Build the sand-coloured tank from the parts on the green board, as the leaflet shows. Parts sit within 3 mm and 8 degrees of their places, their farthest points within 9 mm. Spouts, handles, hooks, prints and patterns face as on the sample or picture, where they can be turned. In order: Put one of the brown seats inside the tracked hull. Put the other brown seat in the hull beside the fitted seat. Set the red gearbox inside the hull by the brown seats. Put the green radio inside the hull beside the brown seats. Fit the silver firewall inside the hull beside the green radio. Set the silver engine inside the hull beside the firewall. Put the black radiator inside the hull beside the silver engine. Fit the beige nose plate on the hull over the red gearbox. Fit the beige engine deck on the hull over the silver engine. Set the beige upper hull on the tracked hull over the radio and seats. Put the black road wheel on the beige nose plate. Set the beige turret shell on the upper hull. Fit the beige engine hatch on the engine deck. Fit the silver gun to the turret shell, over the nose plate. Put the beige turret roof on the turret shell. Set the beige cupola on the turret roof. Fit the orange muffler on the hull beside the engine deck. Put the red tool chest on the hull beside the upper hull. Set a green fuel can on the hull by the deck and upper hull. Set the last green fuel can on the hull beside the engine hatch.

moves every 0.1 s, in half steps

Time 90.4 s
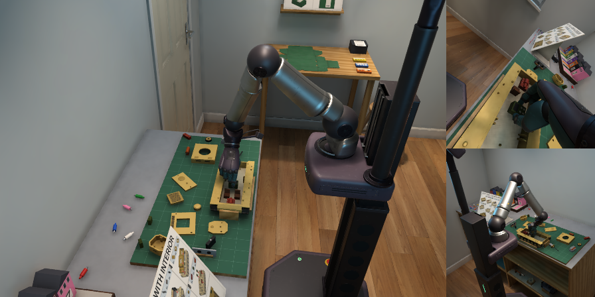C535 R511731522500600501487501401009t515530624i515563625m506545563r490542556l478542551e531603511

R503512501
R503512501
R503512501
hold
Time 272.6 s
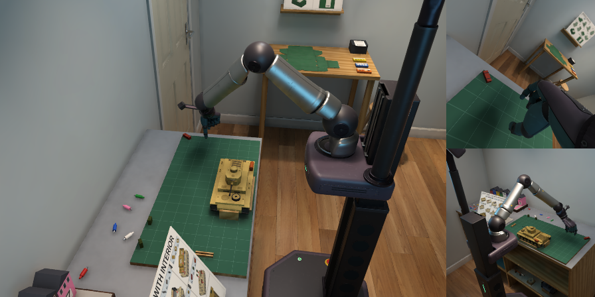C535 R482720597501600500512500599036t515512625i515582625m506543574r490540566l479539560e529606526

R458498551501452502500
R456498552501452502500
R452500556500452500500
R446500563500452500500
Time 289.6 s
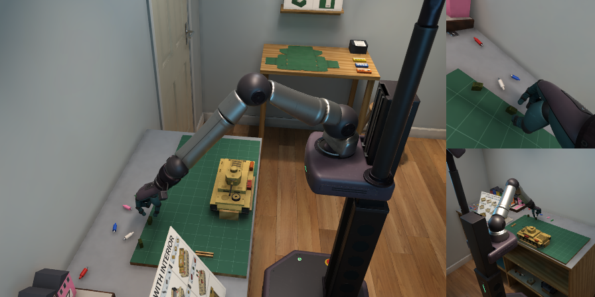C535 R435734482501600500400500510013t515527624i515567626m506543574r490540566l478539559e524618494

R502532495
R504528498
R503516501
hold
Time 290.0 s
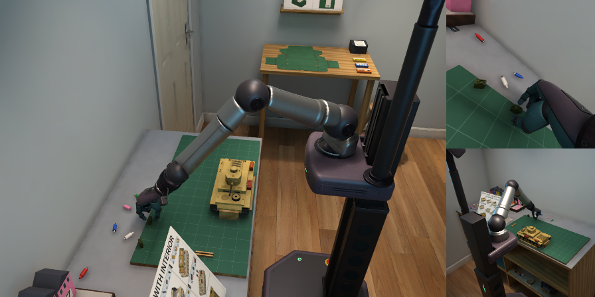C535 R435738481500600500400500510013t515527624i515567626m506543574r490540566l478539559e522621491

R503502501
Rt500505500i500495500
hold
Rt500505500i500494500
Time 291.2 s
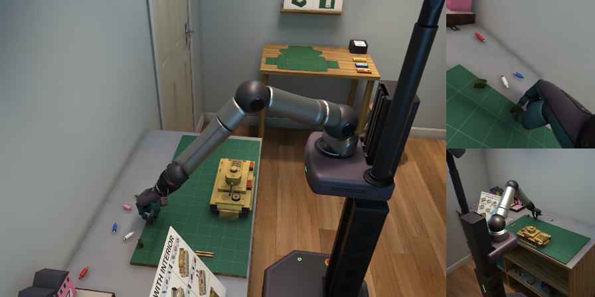C535 R435739481500600500400500510000t515534624i516556625m506544572r490540564l479539557e522622491

Rt502514496m500500497r500500497
Rt502513496m500500497r500500497l501500498
Ri502487495m500500497l501501498
Rm500500497r500500497l500501498
Rm500500497r500500497l500500498
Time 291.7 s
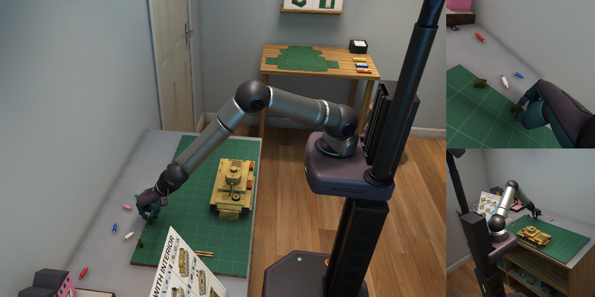C535 R435739481500600500400500510000t515535624i516556626m506544568r490540561l479540555e522622491

hold
R503488501m500500497r500501497l500501498e500494509
R504470503e505480515
R509442509e514458524
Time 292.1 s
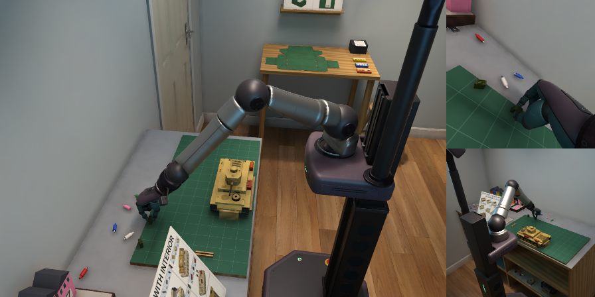C535 R435737481500600500401500510000t515535624i516556626m506544565r490541557l479541552e523621492

R519414517m500501498r499501499l500501499e528432535
R539400535501502502500e541414540
R562404555e556404538
R582424574500502500500r500502499e560410529
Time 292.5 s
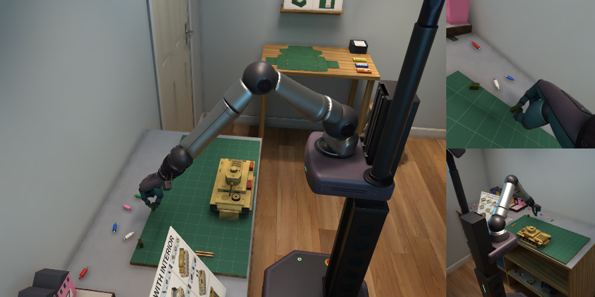C535 R439725484500600501401500511000t515535624i516556626m506545563r490541557l478542551e529608497

R595450588
R602472593
R606488596
R606496598499502498500
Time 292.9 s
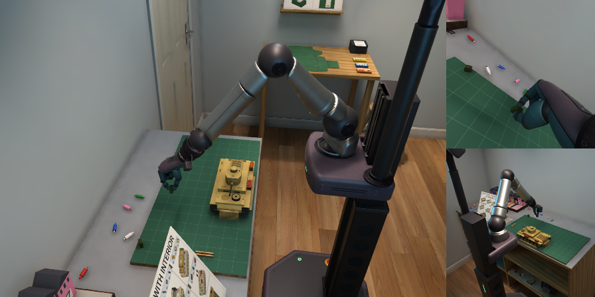C535 R456717500500600501401499511000t515535624i516556626m506545563r490543556l478542551e539596497

R607498600
R607498600
R607498600500502500500e524482486
R606500598
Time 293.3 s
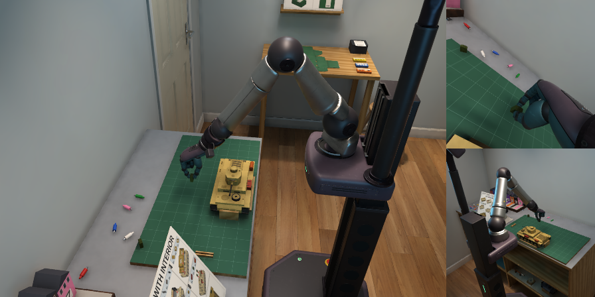C535 R473716516500600500401500512000t515535624i516556626m506545563r490543556l478542551e545591494

R606498598502502499500
R602500593
R596500589500502500500
R579504573
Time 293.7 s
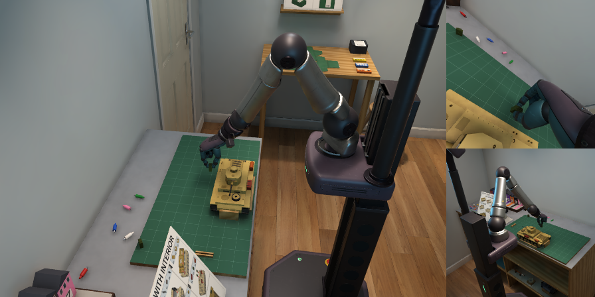C535 R488716530500600501401500513000t515535624i516556626m506545563r490543556l478542551e546589497

R556506553
R534516530e482516504
R518526516
R507528506
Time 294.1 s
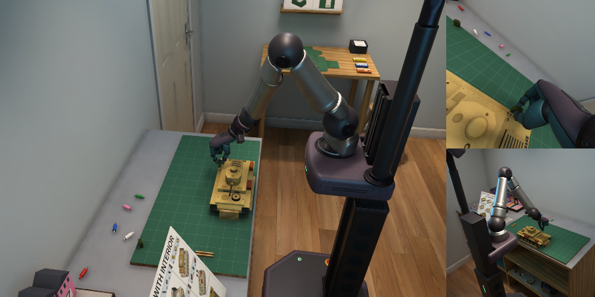C535 R497719539500600500401500513000t515535624i516556626m506545563r490543556l478542551e544591499

R504520503
hold
hold
hold
hold
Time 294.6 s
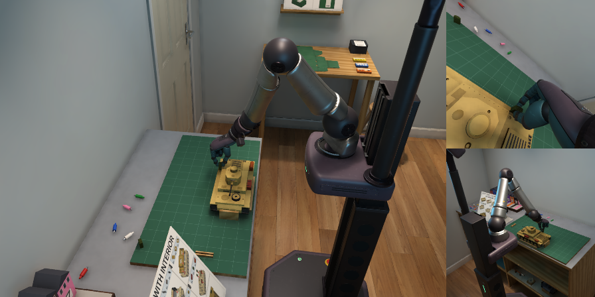C535 R497721539500600501401500513000t515535624i516556626m506545563r490543556l478542551e541594498

R502502499501504502500
R502504499502508504500
R503508501
R503510501499506503500
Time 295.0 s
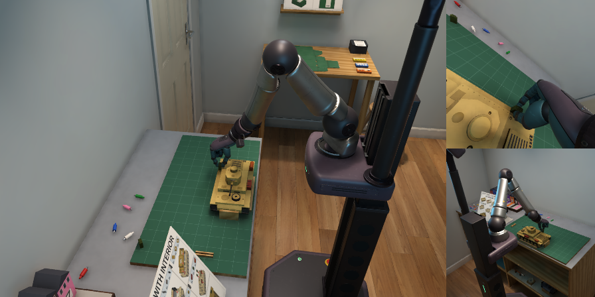C535 R497722539499600501401499516000t515535624i516556626m506545563r490543556l478542551e541595496

R503512501
R503512501
R503510501500500500500
R503510501
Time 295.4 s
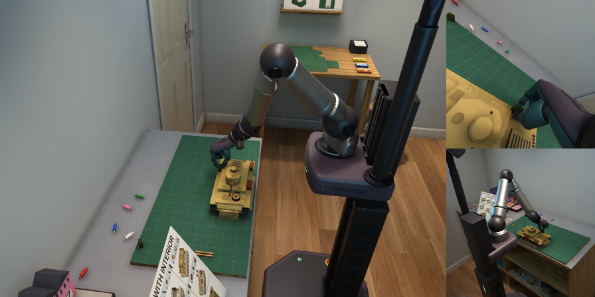C535 R497724539498600501402498518000t515535624i516556626m506545563r490543556l478542551e539597496

R503508501
hold
hold
hold
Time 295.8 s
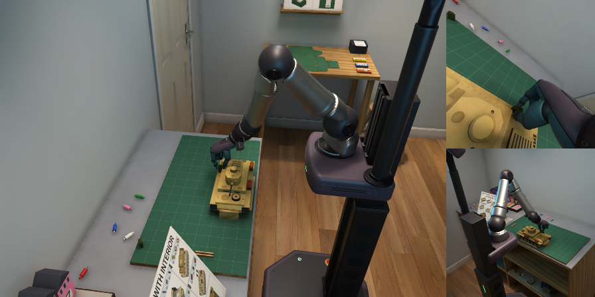C535 R497725539498600501402498517000t515535624i516556626m506545563r490543556l478542551e538597496

Rt502509497i502491497
Rt500503499i500497499
Rt500499500i500501500
Rt500497500i499503500
Rt500496500i499504500
hold
Rt500499500i499504500m500500501r500499501l500500501
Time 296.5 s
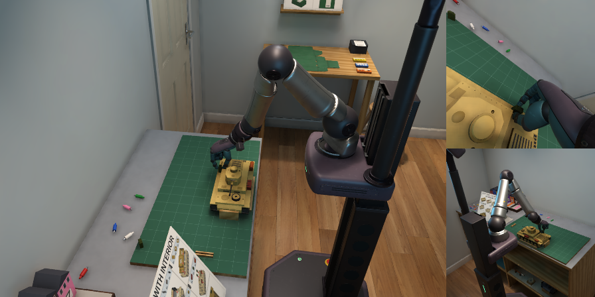C535 R497725539499600501402498517005t515531624i516559626m506545563r490543556l478542551e538598495

Ri500503500m500498504r500497503
R503496501m500499503r500498506l501498505
R501482502m500499507r500500505l500499503
R500468500m500500505r500500504l501497504
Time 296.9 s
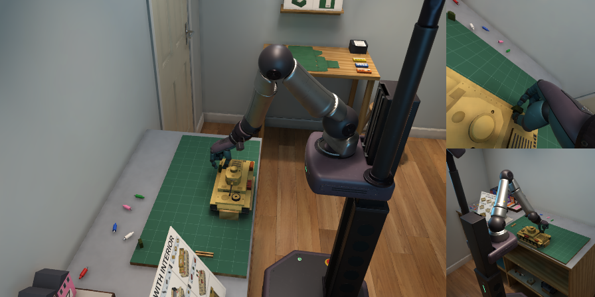C535 R497725539499600501402498517007t515531624i516563626m507544567r490541561l479540555e538597496

R495460494500498500500m500500503l501498503
R486462480500496500500t500496500i499504499m500500502r500500502
R466470456500490500500m500500502r500500502l500500502
R445476431500486500500r500500502e525484482
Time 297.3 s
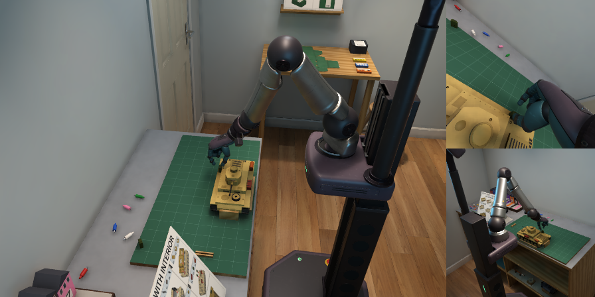C535 R495719536498600501401498515011t515528624i515565625m507543572r490541564l479538558e545591497

R428484410500484500500i500502500m500500502r500500502e515494475
R419490399500482500500l500501501e506502475
R416496394500480500500r500500501e499506483
R413498393500478500500e489510492
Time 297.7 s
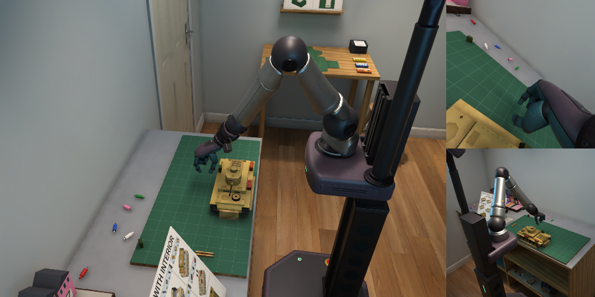C535 R482717520499600501400499505013t515527624i515567625m507543574r490541566l479539559e546591493

R413498393500476500500e484512503
R413498393500476500500e477514517
R413498393498476501500e469516537
R417498396497476499500e461520563
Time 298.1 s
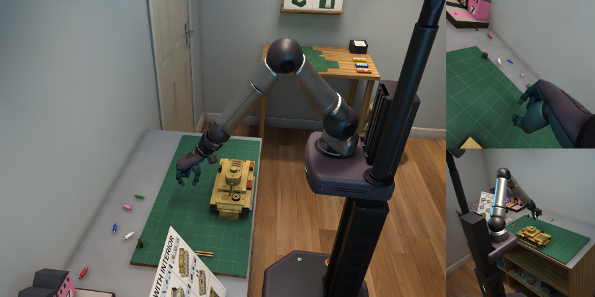C535 R467717502499600501400499492013t515527624i515567625m507543574r490541566l479539559e543593495

R428498410497478499500e458522584
R440496429500484500500e458526611
R448492443499486503500e459532615
R452492445499488503500e462540596
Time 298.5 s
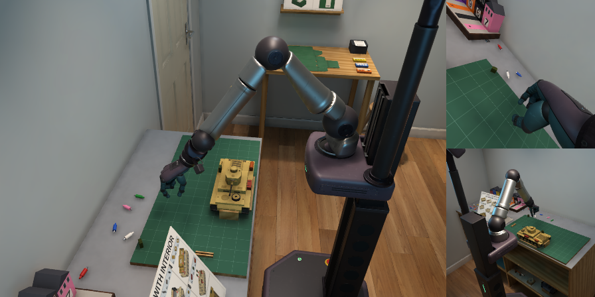C535 R457718489500600501402500482013t515527624i515567625m507543574r490541566l479539559e536597511

R445494431498484501500e454556575
R430494414498480501500e443576558
R420498401498480501500e437592539
R415504396498480501500
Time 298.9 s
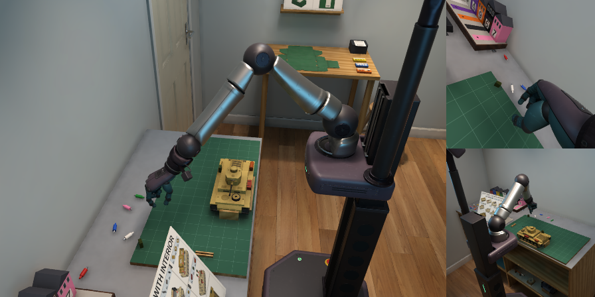C535 R445717475500600500404500471013t515527624i515567625m507543574r490541566l479539559e527608522

R420514401500478500500
R428524408500476500500
R448542434500478500500
R468556460498484501500
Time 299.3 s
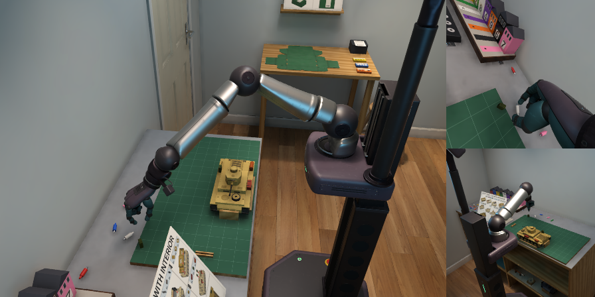C535 R432721459501600501409501459013t515527624i515567625m507543574r490541566l479539559e518626521

R488560484499490503500
R497554495
R502536499
R501518502
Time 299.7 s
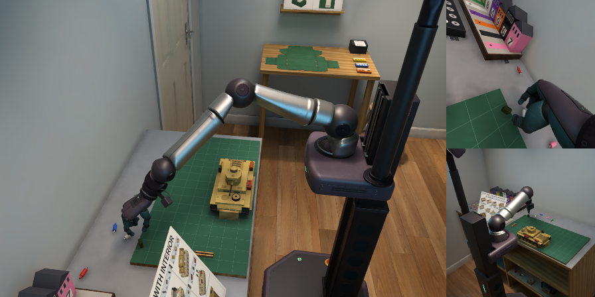C535 R430730457500600501411500455013t515527624i515567625m507543574r490541566l479539559e515634519

hold
hold
hold
R507506492499500498500
R511516486499502498500
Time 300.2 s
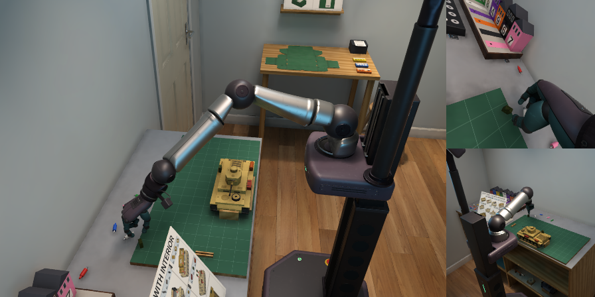C535 R430731457500600500411500455013t515527624i515567625m507543574r490541566l479539559e515635519

R512526483
R509532487
R506532495
R504528500
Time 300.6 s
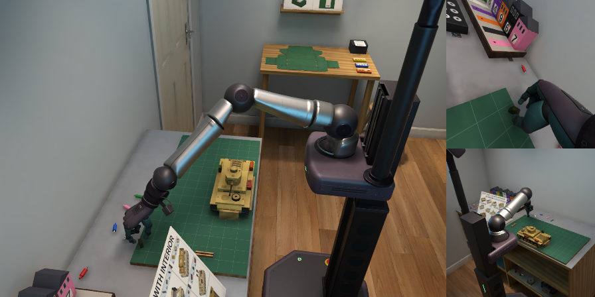C535 R432736455501600500410501456013t515527624i515567625m507543574r490541566l479539559e514637516

R503518501
hold
hold
Rt500504500i500497500
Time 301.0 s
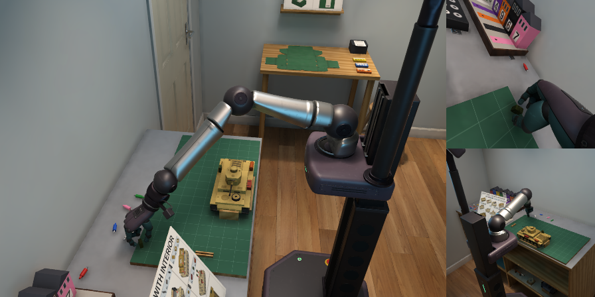C535 R432739454501600500410501456013t515527624i515567625m507543574r490541566l479539559e514638515

hold
Rt500504500i500497500
Rt500504500i500497500
Ri500497500
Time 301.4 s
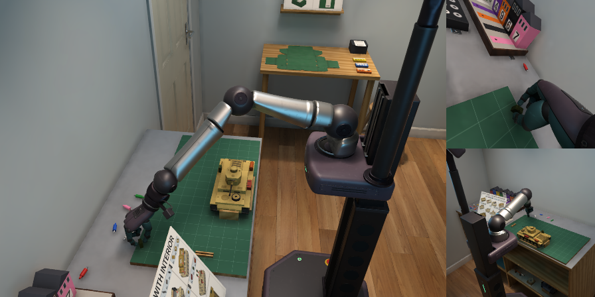C535 R432739454501600500410501456006t515532624i515563625m507543574r490541566l479539559e514638515

Rt500503500i500497500
Rt500503500i500496500
Rt500503500
Rt500504500i501496500
